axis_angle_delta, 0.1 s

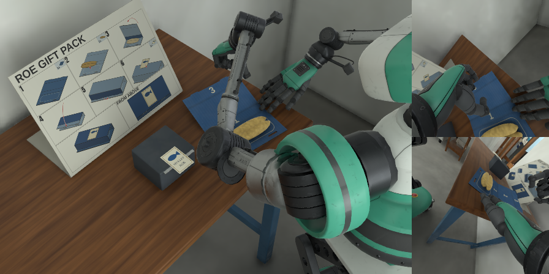R 524 -64 795, 0 14 -99, -17 98 14, 30, tips 55 104 74, 27 144 97, 4 153 102, -17 144 99, -40 123 85. L 592 87 918, -22 -4 -98, -95 -20 22, 30, tips 16 -16 107, 16 -78 107, 6 -44 75, -10 -40 66, -21 -39 60. Base. Camera -379 596 1953, 59 -25 -77, -40 -92 -1

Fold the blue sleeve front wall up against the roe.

right position: 0.0 -0.5 -1.3; rotation: -1.00 0.06 -0.03 4.1; gripper: 1.5; thumb: 0.0 0.0 0.0; index: 0.0 -0.1 0.1; middle: -0.1 -2.6 2.1; ring: 0.0 0.1 -0.3
left position: 2.4 0.5 -2.7; rotation: 0.04 -0.92 0.39 0.2; gripper: 2.9; thumb: 0.0 0.0 0.0; index: 0.0 0.0 0.0; middle: 0.0 0.0 0.0; ring: 0.0 0.0 0.0; little: 0.0 0.0 0.0
base: 0.0 0.0 0.0
